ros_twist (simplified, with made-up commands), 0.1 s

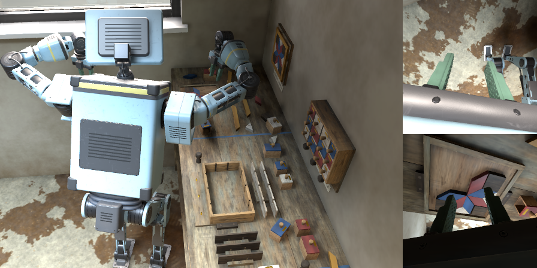R 531 -325 126, -16 16 -97, -70 -71 0, 44. L 415 318 114, -1 -1 -100, -25 -97 1, 49. Base. Camera -1088 -492 1211, 73 10 -68, 16 -99 2

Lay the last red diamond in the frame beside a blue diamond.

right_twist: {linear: {x: -0.007, y: -0.281, z: 0.001}, angular: {x: -0.04, y: -0.29, z: 0.92}}
right_gripper: {position: 0.044}
left_twist: {linear: {x: 0.000, y: 0.000, z: 0.000}, angular: {x: 0.00, y: 0.00, z: 0.00}}
left_gripper: {position: 0.049}
cmd_vel: {linear: {x: 0.000, y: 0.000}, angular: {z: 0.00}}
